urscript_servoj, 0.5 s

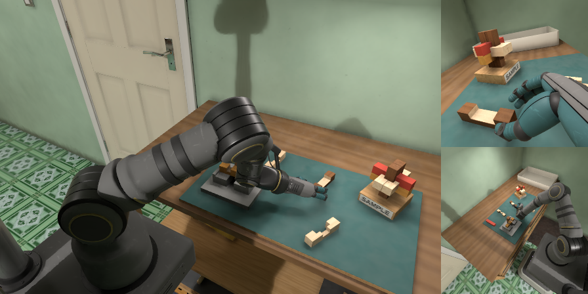R joints 52 60 37 110 37 -66 30, 533 -257 861, 80 -21 -55, -25 -97 0, 36, tips 13 15 105, 18 65 106, 3 64 105. Torso joints 574. Base. Camera -135 -377 1462, 68 44 -58, 52 -85 -4
servoj([0.9117, 1.0482, 0.6384, 1.9125, 0.6461, -1.1598, 0.5199])
rq_move(140)
set_thumb([0.013, 0.015, 0.105])
set_index([0.018, 0.065, 0.106])
set_middle([0.003, 0.064, 0.105])
set_torso([0.574])
set_base([0.000, 0.000, 0.0000])

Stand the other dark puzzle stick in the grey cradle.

servoj([0.9088, 1.1035, 0.6423, 1.8653, 0.6227, -1.1670, 0.5067])
rq_move(235)
set_thumb([0.013, 0.024, 0.105])
set_index([0.018, 0.052, 0.106])
set_middle([0.003, 0.052, 0.106])
